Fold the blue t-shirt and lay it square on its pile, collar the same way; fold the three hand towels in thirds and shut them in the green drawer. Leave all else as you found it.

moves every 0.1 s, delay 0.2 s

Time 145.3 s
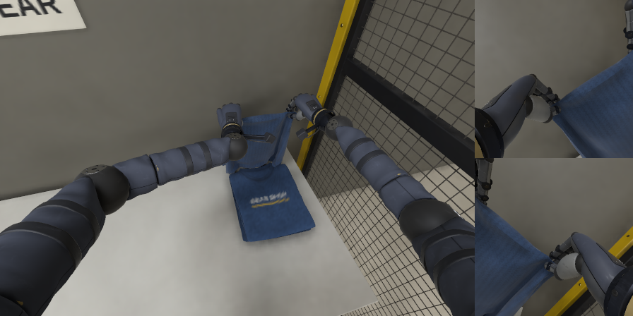C548 R549621416477575562467434567000t521535624i522553626m505548626r487547621l472549609e591596295 L498621404495574567508567426001t514465624i522449626m504450627r487452622l472451609e437587308 E500548

R504514481 L504515481
R504514481 L504515481
R505514481 L504515482
R504515481 L504515482
R504515482 L504515482
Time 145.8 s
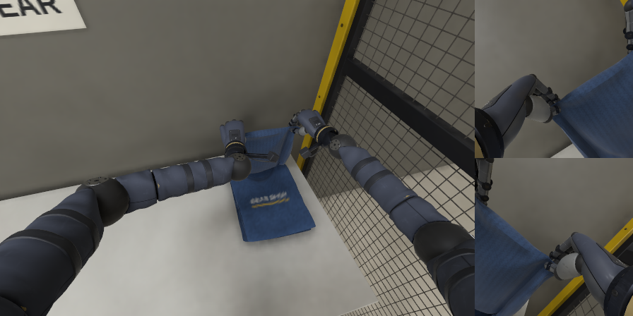C549 R552631405477575562466434567000t521535624i522553626m505548626r487547621l472549609e597602284 L500631393495574567508567426001t514465624i522449626m504450627r487452622l472451609e436593304 E500548

R504515482 L504515482
R504515481 L504515482e501508495
R504514482 L504514482e501507495
R503511486 L503511485e501507495
R502507490 L502508490e501505496
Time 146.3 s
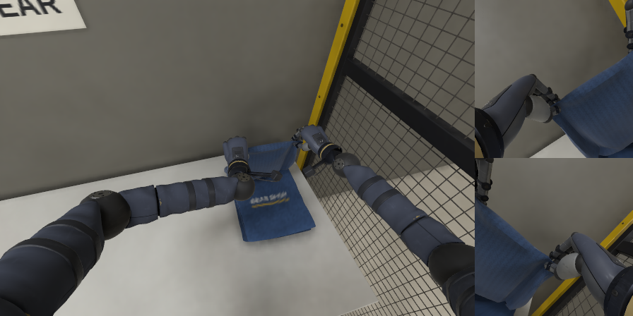C549 R554639396477575562466434567000t521535624i522553626m505548626r487547621l472549609e601605277 L503639384495574567508567426001t514465624i522449626m504450627r487452622l472451609e436598301 E500548

R500503495 L501504496e501502499
R500501499e506494502
Re506492504
R501499500500500500500
L500500499
